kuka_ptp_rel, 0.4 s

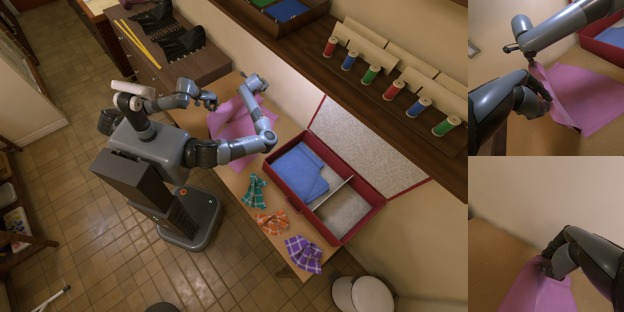R joints 49 55 -49 91 38 -67 82, 718 -255 178, 14 22 -97, 86 -51 0, 0, tips 17 32 123, 24 48 124, 6 48 122, -14 43 56. L joints 46 21 -48 132 35 -101 53, 416 -89 270, -7 -8 -99, -83 56 2, 0, tips 13 -43 122, 24 -54 124, 6 -45 63, -14 -42 57. Torso joints 659. Base. Camera -283 -465 1218, 44 16 -88, 34 -94 0

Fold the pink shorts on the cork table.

R: PTP_REL {A1 4.92, A2 -7.44, A3 -2.31, A4 -6.44, A5 -0.20, A6 0.22, A7 -2.92}
L: PTP_REL {A1 -2.58, A2 3.11, A3 2.84, A4 2.18, A5 -0.21, A6 -1.20, A7 0.43}
SET_base({forward -5.3, left 0.2, turn_left -4.17})
